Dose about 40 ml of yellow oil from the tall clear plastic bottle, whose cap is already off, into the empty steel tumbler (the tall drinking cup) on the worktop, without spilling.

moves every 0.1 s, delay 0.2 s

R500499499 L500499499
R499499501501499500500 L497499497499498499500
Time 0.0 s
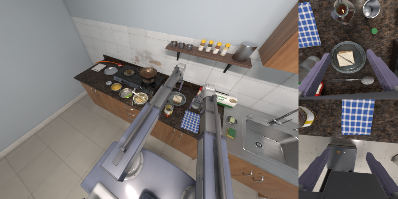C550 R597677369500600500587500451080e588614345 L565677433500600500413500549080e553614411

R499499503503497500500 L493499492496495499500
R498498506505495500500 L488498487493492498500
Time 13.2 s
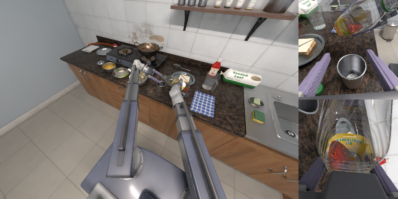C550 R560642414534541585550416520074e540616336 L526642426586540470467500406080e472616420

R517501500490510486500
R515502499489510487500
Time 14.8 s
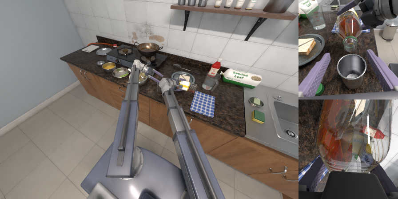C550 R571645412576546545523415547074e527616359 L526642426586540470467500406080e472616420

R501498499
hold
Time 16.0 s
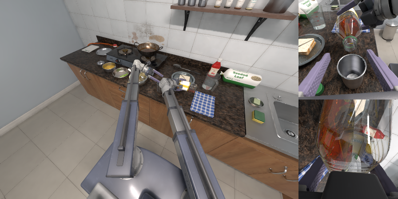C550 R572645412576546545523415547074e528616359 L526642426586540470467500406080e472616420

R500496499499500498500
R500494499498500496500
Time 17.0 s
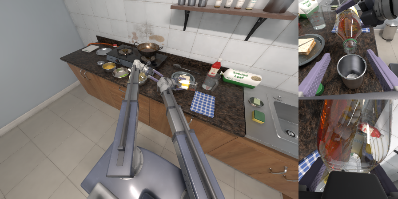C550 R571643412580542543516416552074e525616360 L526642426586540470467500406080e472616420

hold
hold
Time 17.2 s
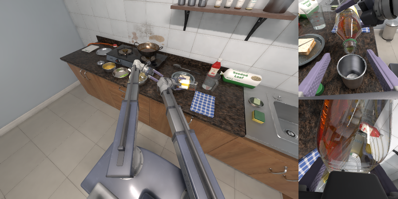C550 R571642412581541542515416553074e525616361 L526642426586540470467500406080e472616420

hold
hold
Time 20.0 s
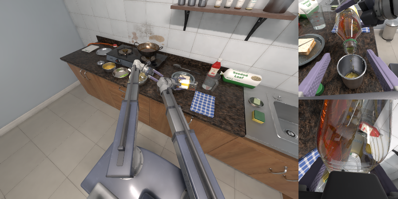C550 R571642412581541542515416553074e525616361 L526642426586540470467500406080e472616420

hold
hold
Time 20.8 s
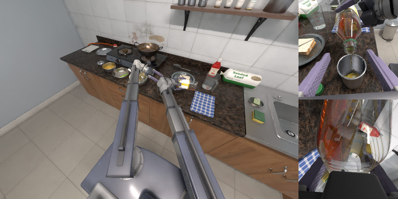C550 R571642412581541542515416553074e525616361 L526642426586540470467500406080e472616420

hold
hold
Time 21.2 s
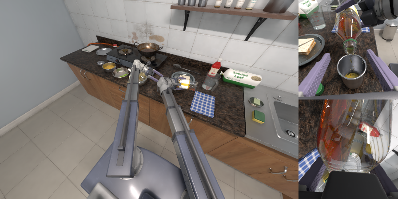C550 R571642412581541542515416553074e525616361 L526642426586540470467500406080e472616420

hold
hold
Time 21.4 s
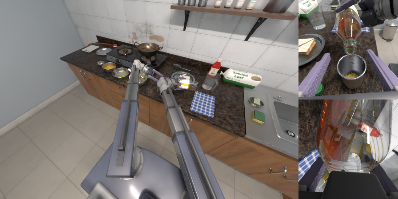C550 R571642412581541542515416553074e525616361 L526642426586540470467500406080e472616420

hold
hold
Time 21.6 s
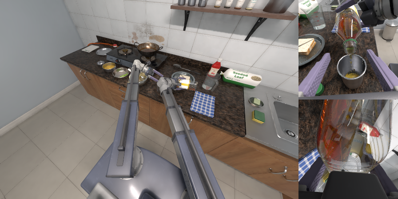C550 R571642412581541542515416553074e525616361 L526642426586540470467500406080e472616420

hold
hold
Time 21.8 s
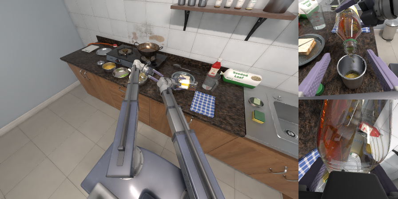C550 R571642412581541542515416553074e525616361 L526642426586540470467500406080e472616420

hold
hold
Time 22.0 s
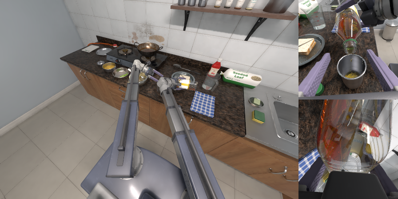C550 R571642412581541542515416553074e525616361 L526642426586540470467500406080e472616420

hold
hold
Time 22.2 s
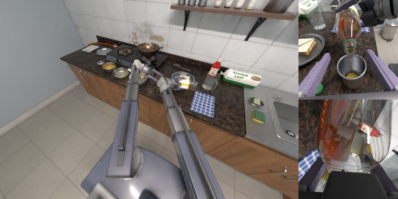C550 R571642412581541542515416553074e525616361 L526642426586540470467500406080e472616420

hold
hold
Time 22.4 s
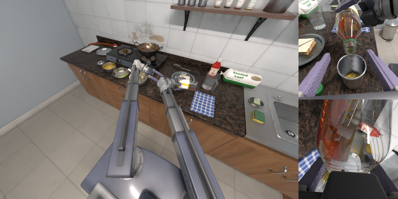C550 R571642412581541542515416553074e525616361 L526642426586540470467500406080e472616420

hold
hold
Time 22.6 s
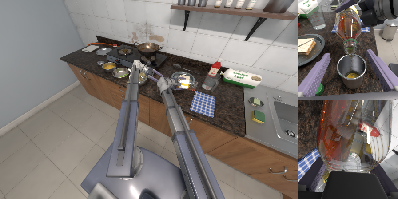C550 R571642412581541542515416553074e525616361 L526642426586540470467500406080e472616420

R500498499
hold
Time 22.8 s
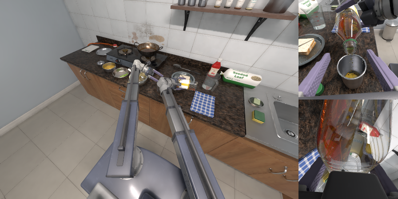C550 R571642412581541542515416553074e525616361 L526642426586540470467500406080e472616420

hold
hold
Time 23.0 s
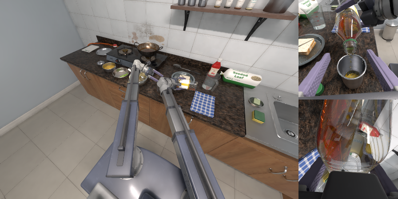C550 R571642412581541542515416553074e525616361 L526642426586540470467500406080e472616420

hold
hold
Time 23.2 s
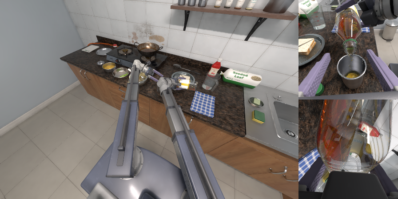C550 R571642412581541542514416553074e525616361 L526642426586540470467500406080e472616420

hold
hold
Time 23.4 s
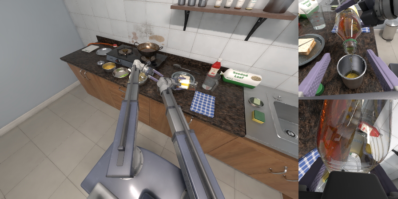C550 R571642412581541542514416553074e525616361 L526642426586540470467500406080e472616420

hold
hold
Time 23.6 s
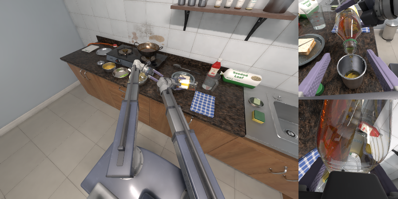C550 R571642412581541542514416553074e525616361 L526642426586540470467500406080e472616420

hold
hold
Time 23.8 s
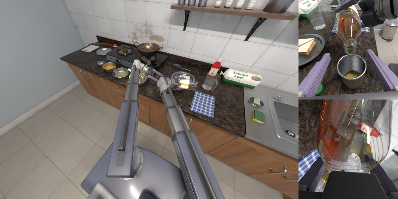C550 R571642412581541542514416553074e525616361 L526642426586540470467500406080e472616420

hold
R501502498502500503500
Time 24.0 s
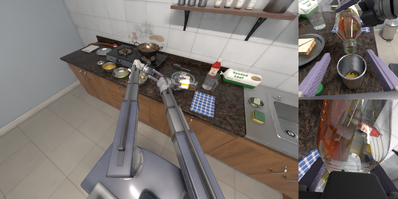C550 R571642412581541542514416553074e525616361 L526642426586540470467500406080e472616420

R501506498504500506500
R501507499505500507500
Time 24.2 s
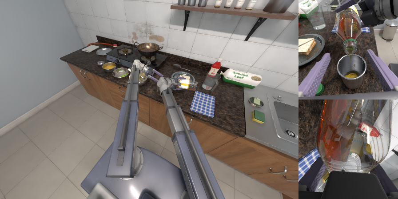C550 R571642412581541542515416553074e525616361 L526642426586540470467500406080e472616420

R501506499504500507500
R501503499
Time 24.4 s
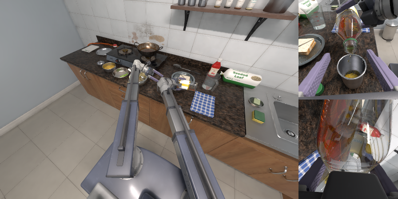C550 R571643412579543543518416551074e526616360 L526642426586540470467500406080e472616420

hold
hold
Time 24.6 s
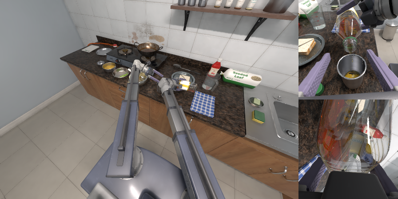C550 R572645412577546545522415548074e527616359 L526642426586540470467500406080e472616420

hold
hold
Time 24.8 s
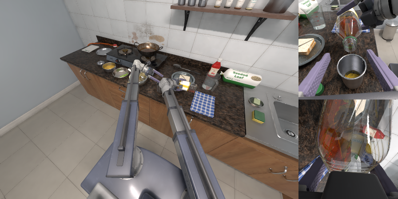C550 R572646412576546545523415548074e528616359 L526642426586540470467500406080e472616420

hold
hold
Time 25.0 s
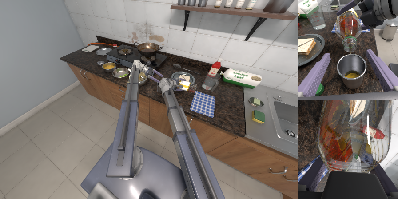C550 R572646412576546545523415548074e528616359 L526642426586540470467500406080e472616420

hold
hold
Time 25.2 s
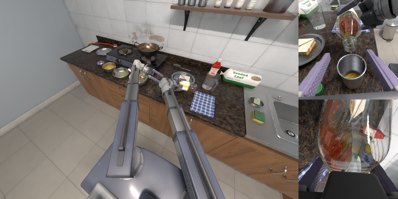C550 R572646412576546545523415548074e528616359 L526642426586540470467500406080e472616420

hold
hold
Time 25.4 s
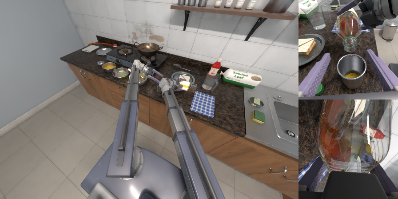C550 R572646412576546545523415548074e528616359 L526642426586540470467500406080e472616420

hold
hold
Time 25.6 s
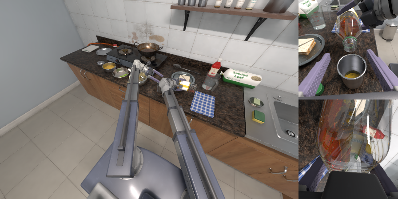C550 R572646412576546545523415548074e527616359 L526642426586540470467500406080e472616420

hold
hold
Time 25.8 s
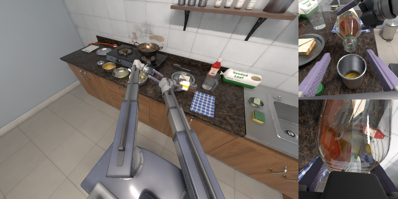C550 R572646412576546545523415548074e527616359 L526642426586540470467500406080e472616420

hold
hold
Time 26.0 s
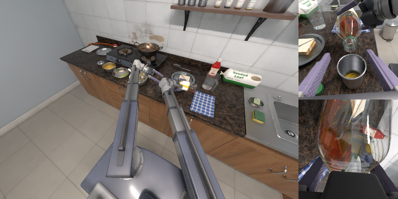C550 R572646412576546545523415548074e527616359 L526642426586540470467500406080e472616420

hold
hold
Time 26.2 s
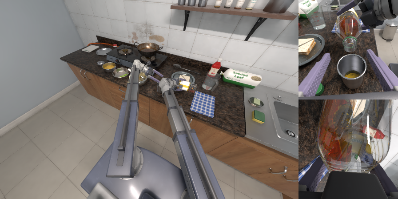C550 R572646412576546545523415548074e528616359 L526642426586540470467500406080e472616420

hold
hold
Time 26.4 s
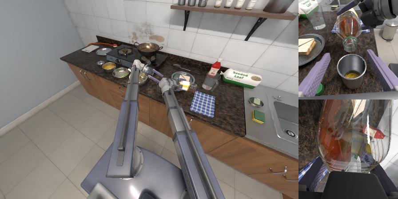C550 R572646412576546545523415548074e528616359 L526642426586540470467500406080e472616420

hold
hold
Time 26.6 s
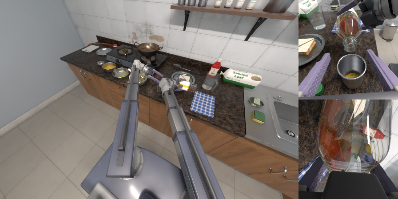C550 R572646412576546545523415548074e528616359 L526642426586540470467500406080e472616420

hold
hold
